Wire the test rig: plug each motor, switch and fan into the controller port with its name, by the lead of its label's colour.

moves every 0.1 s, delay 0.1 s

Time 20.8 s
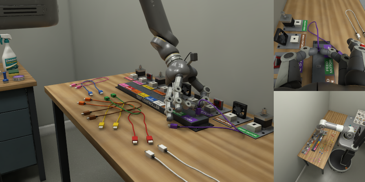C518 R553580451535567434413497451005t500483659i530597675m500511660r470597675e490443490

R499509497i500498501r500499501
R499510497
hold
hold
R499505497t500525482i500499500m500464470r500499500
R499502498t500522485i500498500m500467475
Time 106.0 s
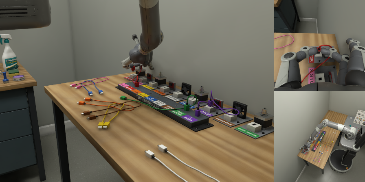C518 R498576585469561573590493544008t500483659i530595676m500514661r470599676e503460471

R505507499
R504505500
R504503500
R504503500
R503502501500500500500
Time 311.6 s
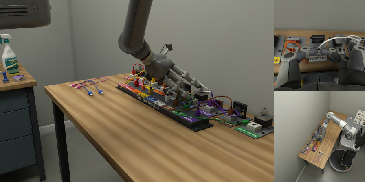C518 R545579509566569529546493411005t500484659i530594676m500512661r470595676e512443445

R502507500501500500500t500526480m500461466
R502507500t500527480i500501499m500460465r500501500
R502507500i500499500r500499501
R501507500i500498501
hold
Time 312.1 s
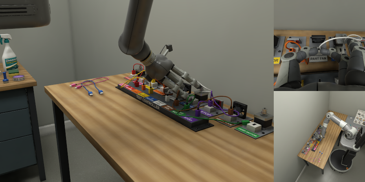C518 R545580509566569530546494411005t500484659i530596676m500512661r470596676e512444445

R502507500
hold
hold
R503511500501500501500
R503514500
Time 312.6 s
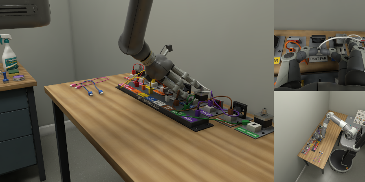C518 R545581509566569530546495411005t500484659i530595676m500512661r470595676e512445445

R503513500501500501500
hold
R502507500
R501504499
hold
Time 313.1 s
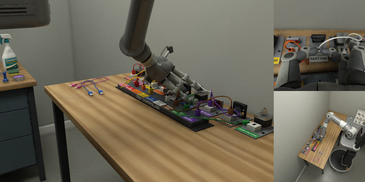C518 R545581509565569531546496411005t500484658i530595676m500512661r470595676e513446444

R501503499
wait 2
R500502500t500525482i500503499m500463468r500502499
R500500500t500513491i500514492m500478484r500514493
Rt500499498i500523486m500499496r500520488
R499499500t500494500i500520487m500508499r500519488
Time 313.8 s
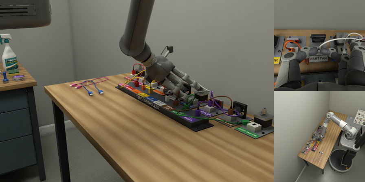C518 R545581509565570531546496411005t500484659i530603672m500512661r470604672e513445444

R496496499t500493500i500517488m500509499r500518487
R492492497t500493500i500510492m500509501r500517486
R488488494t500495500m500503501r500513488
R486484493500500501500t500498500r500508491
R489482498503499506500t500501500m500499500
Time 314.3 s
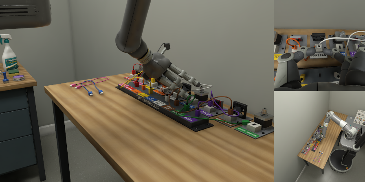C518 R541576507564570531546497411021t500476658i530625657m500521660r470630652e512440443

R493481503506498512500r500501500
R496481506507498515500r500499502
R495479509508498515500r500498502
R494477511508498515500
R494476512507498516500r500498502
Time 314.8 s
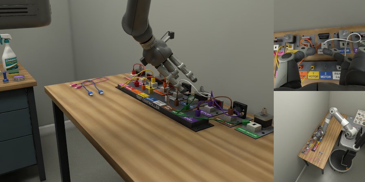C518 R537567510547578541547517413019t500478658i530625657m500520660r470626655e510429433

R495475514507498516500
R495475516507497515500
R493479518505498510500r500499501
R491483518502499505500
R491492510497502503500
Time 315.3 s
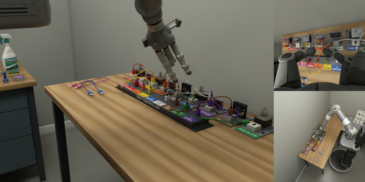C518 R533554518526582550543537417019t500478658i530625657m500520660r470625656e505417427

R493499499493504502500e482480532
R494502494491505502500e477479539
R494502491490505502500
R494501494490505502500
R493501496492505501500
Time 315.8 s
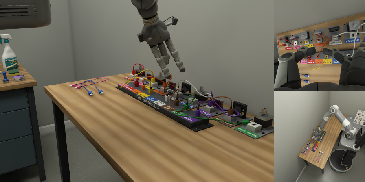C518 R529554516526589536535526410019t500478658i530625657m500520660r470625657e495407444

R493500497494505501500
R492503495494505502500
R492502497494505502500
R490502499494504501500
R490502498495505501500
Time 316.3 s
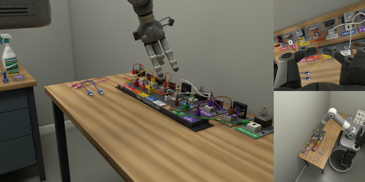C518 R524555515526594524526517405019t500478658i530625657m500520660r470625657e477402465

R492501498496505501500e457505541
R493500499497505501500e458508538
R491501501496505501500e461509534
R489502500495506501500e462512532
R486502499495509501500e456516533
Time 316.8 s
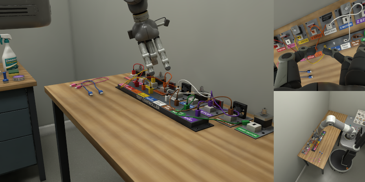C518 R519555514526596515516511402019t500478658i530625657m500520660r470625657e456404485

R482503500495511502500e452520532
R479503501495512503500
R477504501494514503500
R470505503494519504500
R462506506493524504500
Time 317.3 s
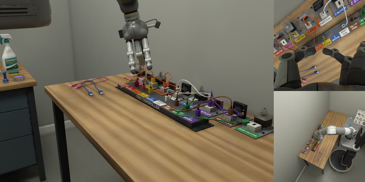C518 R508557514522597500492502400019t500478658i530625657m500520660r470625657e432414500

R455507509493529504500
R450509511495533505500
R448511512496534505500
R449513514497535504500
R452515514498533504500
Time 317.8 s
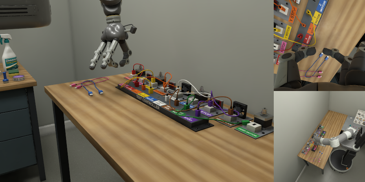C518 R482561518508598481438490422019t500478658i530625657m500520660r470625657e404431507

R458516514498530503500
R468516511499525503500
R477516508500519503500
R486514505500512502500
R494511502500506502500
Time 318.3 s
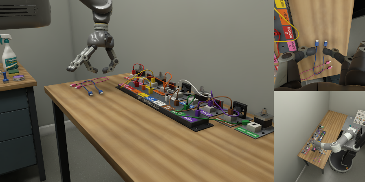C518 R463569524495597478410486460019t500478658i530625657m500520660r470625657e395442508

R498506500500503501500
R500502500
hold
hold
hold
R502513499501499501500
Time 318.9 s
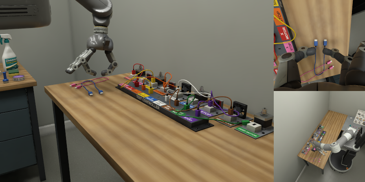C518 R462572525493597478408485464019t500478658i530625657m500520660r470625657e395444509

R502527499501498501500
R502535499
R501535499500498500500
R501526499
R500516500501500500500
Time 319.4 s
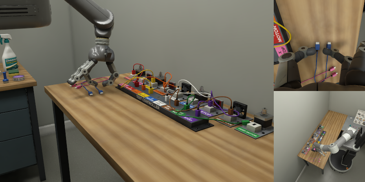C518 R463587524492597477409484461019t500478658i530625657m500520660r470625657e399456512

R500509500
R500505500t500504500m500496500
Rt500505500m500495500
Rm500495500
Rt500504500m500495500
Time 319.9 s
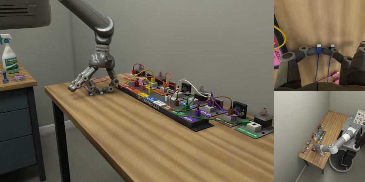C518 R463591524492597478409484461014t500480658i530625657m500517660r470625657e400457512

Rt500500499m500496498
Rt500505497i500496503m500490494r500494505
Rt500509494i500492506m500484490r500493506
Ri500493506m500486492r500492506
R501500500500499500500t500511494i500492506m500484492r500492506
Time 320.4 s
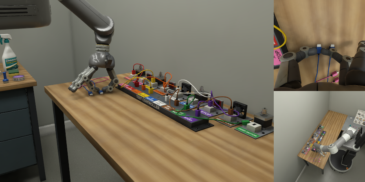C518 R463590524492597478409484461009t500481658i530620660m500514659r470621660e400457512

R503493504500497500500i500492506m500483491r500492506
R506485509499494500500t500512493i500492506m500482490r500492505
R512480520499488500500i500492505r500492505
R516480527498484499500i500492505m500482490r500492505
R511488520499488499500i500493504r500492505
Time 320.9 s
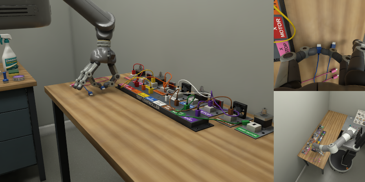C518 R466585529495597477414484452009t500482658i530609669m500514660r470608669e401455512

Ri500493504r500492505
Ri500494503r500493504
hold
R500500500i500496501
R501499503500498500500
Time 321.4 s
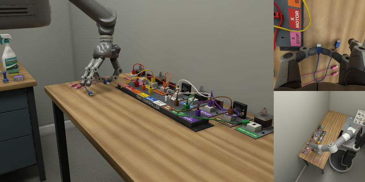C518 R468582534498597476419484443009t500482658i530599675m500514660r470598675e402454512

R508494518499488500500i500497501r500499500
R515490534498478499500
R516491542497473498500
R514495542498471498500r500498500
R512497541499471498500
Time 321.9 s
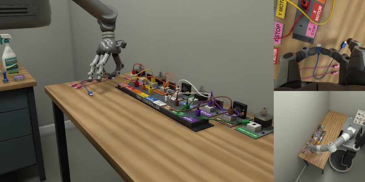C518 R473579546506596473438483423009t500482658i530595676m500514660r470596676e405457513

R511499540499472498500
R509502541499472498500
R508505541500471497500
R506508543501471497500
R504511543501472497500
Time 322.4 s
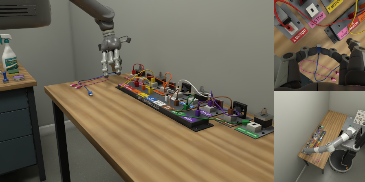C518 R479579569523595479487481403009t500482658i530595676m500514660r470594676e412465515

R503514540500476498500
R501517535501480498500
R501517525502485499500
R500516516502491499500
R500512509501496500500
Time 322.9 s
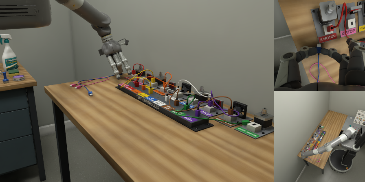C518 R480587590534594491529481406009t500482658i530595676m500514660r470594676e422481514

R500508503501498500500
R500504501
hold
hold
Rt500510494m500486493
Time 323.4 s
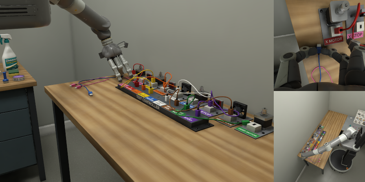C518 R480590592534594493532482407009t500482658i530595676m500514660r470594676e424483513

Rt500503498m500495498
Rt500499500m500501500
Rt500498500m500502500
Rt500496500m500504500
Rt500495500m500505500
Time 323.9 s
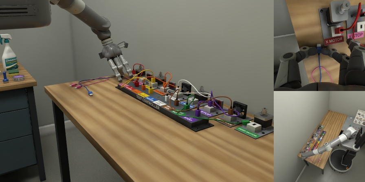C518 R480590592534594493531482407011t500481658i530595676m500515660r470594676e423484513

Ri500504498m500504500r500504498
Rt500498500r500505498
R500499500
R500495500i500512493r500512494
R500491500t500501500i500519489r500516491
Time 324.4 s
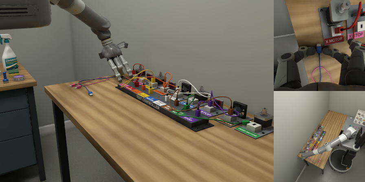C518 R480590592534594493531482407019t500477658i530598674m500520660r470599674e423483513

R500484499i500519488r500516490
R497478497499500501500i500514490r500514490
R481476487494496508500i500509493r500511492
R462479475489491515500r500508494
R453484469488490517500i500503498e482465501
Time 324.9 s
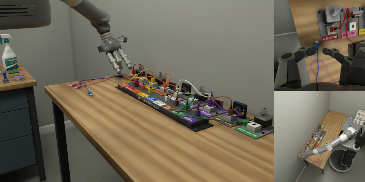C518 R477581589530595491535480408019t500478657i530622660m500520660r470620661e418473515

R450489466489491517500
R449492465490492517500
R450494464490493517500i500502498r500501499
R452495463491493517500
R452497463492493517500
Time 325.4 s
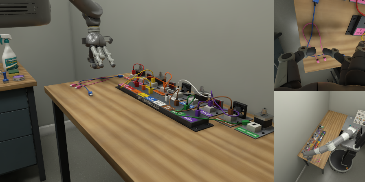C518 R450575570503597475556478420019t500478657i530623659m500520660r470623658e409454514

R456498466493494517500r500502498
R462499469494495516500
R471499475496496514500
R478500481497496511500
R487500488497497508500
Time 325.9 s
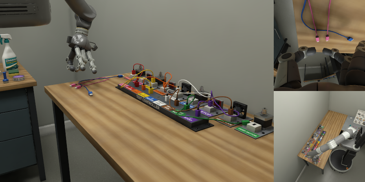C518 R427574552480591465570488429019t500478657i530623659m500520660r470623659e409444512

R494501494498498505500
R499501498499500503500
hold
hold
hold
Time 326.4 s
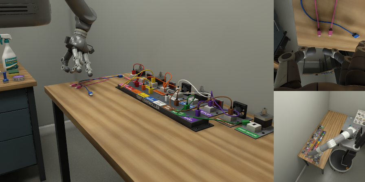C518 R423574549473588461572492432019t500478657i530623659m500520660r470623659e411444512

hold
R499500499 B501500500
R497500498 B503500500
R494500496 B507500500
R492500494 B510500500
R491499493 B512500500
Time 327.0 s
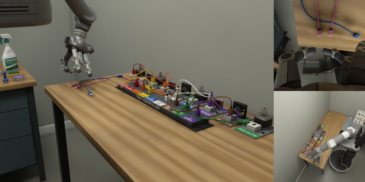C518 R423574549473588461572492431019t500478657i530623659m500520660r470623659e411443513

R491499493 B513500500
R490500492 B513500500
R491500493 B511500500
R493500494 B509500500
R495499495 B507500500
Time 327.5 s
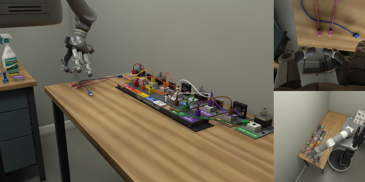C518 R423574549473588461572492431019t500478657i530623659m500520660r470623659e413440516

R497499497 B504500500
hold
hold
R503507504494498503500
R508515508489496507500
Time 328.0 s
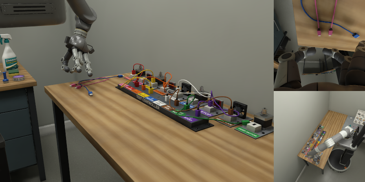C518 R423574549473588461572492431019t500478657i530623659m500520660r470623659e413439517

R511520509487496508500
R509519508488497508500
R506519505490498507500
R505521504493498505500
R503520502496499503500
